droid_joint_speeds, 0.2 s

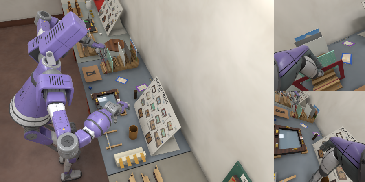R joints 8 85 12 129 89 -47 -9, 402 -253 183, 6 6 -100, 71 70 8, 96, tips 15 -12 123, 21 106 124, 4 106 125, -13 107 122. L joints 52 100 -56 119 58 -14 50, 438 364 134, 16 -26 -95, -99 0 -17, 0, tips 15 -38 125, 21 -52 126, 4 -52 126, -13 -51 123. Torso joints 443. Base. Camera 150 -1142 1388, 25 63 -73, 95 -32 4

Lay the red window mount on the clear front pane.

[-0.01, -0.02, 0.02, 0.00, -0.01, -0.02, 0.00, 0.00, 0.000, 0.000, 0.000, 0.000, 0.000, 0.000, 0.000, 0.000, 0.000, 0.000, 0.000, 0.000, -0.01, 0.04, 0.03, 0.03, 0.06, 0.00, -0.03, 1.00, 0.002, -0.043, -0.019, -0.005, 0.023, -0.010, 0.000, 0.007, -0.005, 0.000, 0.000, 0.000, 0.000, 0.000, 0.000, 0.00]
